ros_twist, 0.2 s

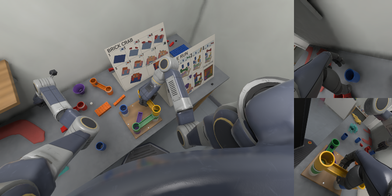R 369 -119 148, 0 1 -100, -30 95 1, 23, tips 15 25 124, 24 63 126, 6 64 126, -10 43 56, -22 42 51. L 572 414 95, 0 0 -100, -37 -93 0, 64, tips 15 -7 125, 23 -86 126, 7 -86 126, -10 -40 66, -21 -39 59. Base. Camera 93 -19 784, 42 -14 -90, -31 -95 0

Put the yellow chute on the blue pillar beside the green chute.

right_twist: {linear: {x: 0.000, y: 0.001, z: -0.015}, angular: {x: -0.01, y: -0.02, z: -0.02}}
right_gripper: {position: 0.009}
right_thumb: {thumb_x: 0.000, thumb_y: 0.000, thumb_z: 0.000}
right_index: {index_x: 0.000, index_y: 0.000, index_z: 0.000}
right_middle: {middle_x: 0.000, middle_y: 0.000, middle_z: 0.000}
right_ring: {ring_x: 0.000, ring_y: 0.000, ring_z: 0.000}
right_little: {little_x: 0.000, little_y: 0.000, little_z: 0.000}
left_twist: {linear: {x: 0.000, y: 0.000, z: 0.000}, angular: {x: 0.00, y: 0.00, z: 0.00}}
left_gripper: {position: 0.065}
left_thumb: {thumb_x: 0.000, thumb_y: 0.000, thumb_z: 0.000}
left_index: {index_x: 0.000, index_y: 0.000, index_z: 0.000}
left_middle: {middle_x: 0.000, middle_y: 0.000, middle_z: 0.000}
left_ring: {ring_x: 0.000, ring_y: 0.000, ring_z: 0.000}
left_little: {little_x: 0.000, little_y: 0.000, little_z: 0.000}
cmd_vel: {linear: {x: 0.000, y: 0.000}, angular: {z: 0.00}}
